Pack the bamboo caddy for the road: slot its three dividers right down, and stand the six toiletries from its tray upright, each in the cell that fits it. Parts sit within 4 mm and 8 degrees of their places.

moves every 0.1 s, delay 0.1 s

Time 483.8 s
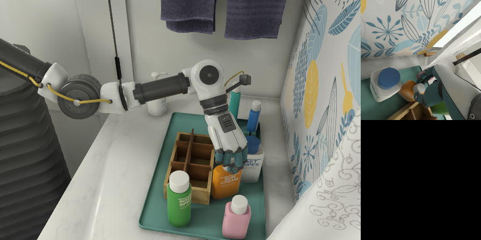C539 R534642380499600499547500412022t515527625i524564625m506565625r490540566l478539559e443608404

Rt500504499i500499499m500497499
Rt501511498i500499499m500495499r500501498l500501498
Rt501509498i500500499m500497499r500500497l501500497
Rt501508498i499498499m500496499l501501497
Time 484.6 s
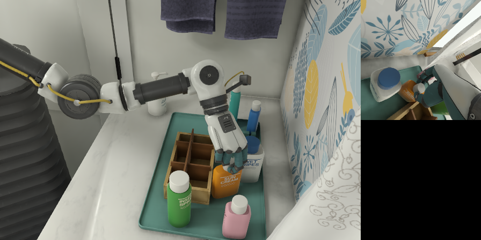C539 R534642380499600499547500412020t516528624i523564625m507564625r490540561l479540555e443608404

R498474500m499495498l500500498
R498459501t500509498r500501497l500501498
R495447503500497499500t500510498m499494498l500501498
R491441506500492499500t500511498i500496499r500501498
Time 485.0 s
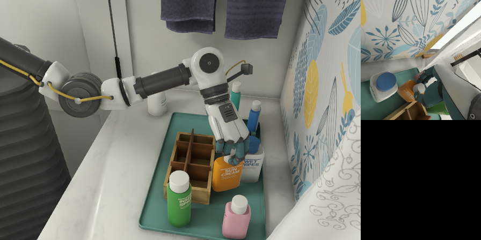C539 R534629380500600499547500412020t516529624i523564625m506564625r490541558l478541552e444605403

R485450510500487500500r500501499l500501499
R480466513500483501500t500510497m500493498r500501499l500501499
R478484515500480501500
R477493516500478500500
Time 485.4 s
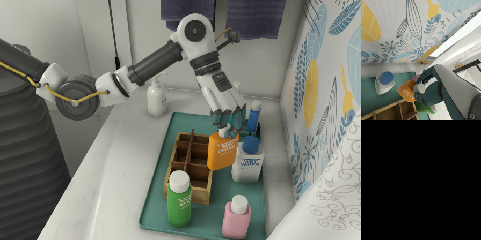C539 R529616384500600499562499421020t516529624i524564625m506564625r490542557l478542551e444606400

R477497516500478500500r499501499
R477498516500479500500
R477498517500479500500
R478497517500479500500
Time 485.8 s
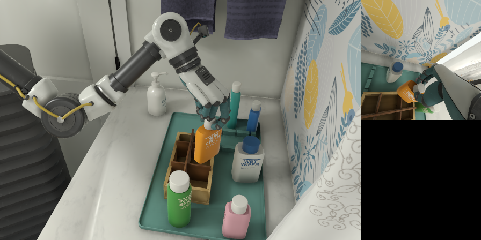C539 R520615390501600499584499445020t516529624i524563625m506564626r490542556l478542551e435614389

R478498516501479500500
R478497516501479501500
R477498516500479500500
R477499516500479500500
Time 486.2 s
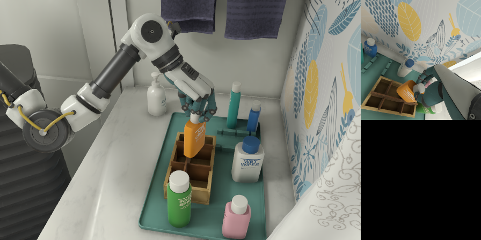C539 R511615396501600499596499471020t516529624i524563625m506564626r490542556l478542551e428616379

R479502515500481500500
R483505513501484501500
R488508510501488500500
R493509506
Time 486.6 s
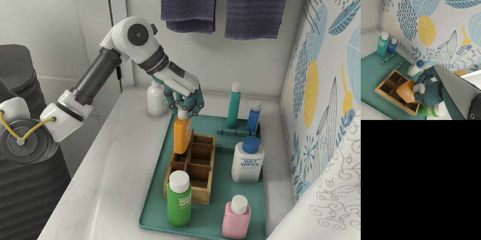C539 R505618401501600499600499493020t516529624i524563625m506564626r490542556l478542551e422613368

R497506503500497500500t499510498i499496499m500493497r500501500
hold
hold
hold
